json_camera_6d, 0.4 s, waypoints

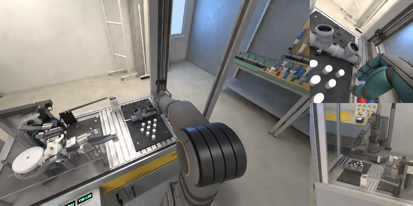R 23 72 707, 0 76 65, 4 -65 76, 18, tips 13 24 103, 18 54 104, 3 57 105. Base. Camera 619, 0 -76 -65
{"arm": {"position": [0.023, 0.072, 0.707], "rotation": [-0.999, -0.030, 0.033, 0.044, -0.646, 0.762], "gripper": 0.018, "thumb": [0.013, 0.024, 0.103], "index": [0.018, 0.054, 0.104], "middle": [0.003, 0.057, 0.105]}, "base": [0.000, 0.000, 0.000]}

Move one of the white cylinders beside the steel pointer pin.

{"arm": {"position": [0.015, 0.078, 0.760], "rotation": [-0.903, -0.281, 0.326, 0.430, -0.585, 0.688], "gripper": 0.026, "thumb": [0.013, 0.020, 0.105], "index": [0.018, 0.059, 0.105], "middle": [0.003, 0.058, 0.105]}, "base": [0.000, 0.000, 0.000]}
